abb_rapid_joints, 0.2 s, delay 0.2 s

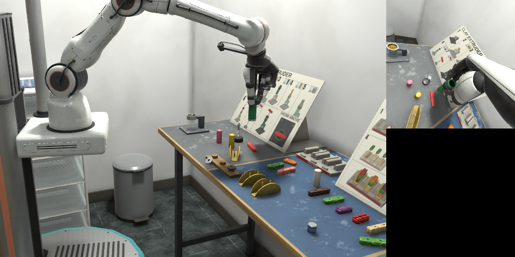R joints 16 35 73 17 77 -110, 731 -60 188, 0 -1 -100, 55 84 -1, 26, tips 21 44 176, 34 92 178, 9 90 178, -15 61 80, -31 59 73. Torso joints 466. Base. Camera 278 -1434 549, 15 94 -32, 99 -16 1
MoveAbsJ [16.4,35.4,72.8,17.3,76.8,-109.6], vmax, fine, tool0;
g_MoveTo 25.9;
Set_thumb [20.7,43.6,176.2];
Set_index [34.0,91.9,178.2];
Set_middle [9.0,89.8,177.6];
Set_ring [-14.7,61.1,79.7];
Set_little [-31.2,59.4,72.5];
Set_torso [466.0];
Set_base [0.0,0.0,0.0];

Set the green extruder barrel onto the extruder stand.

MoveAbsJ [12.4,33.8,75.3,14.0,86.3,-123.1], vmax, fine, tool0;
g_MoveTo 11.0;
Set_thumb [23.1,67.2,168.5];
Set_index [31.7,78.1,174.3];
Set_middle [8.7,78.9,173.3];
Set_ring [-15.1,61.6,79.3];
Set_little [-30.3,58.9,72.6];
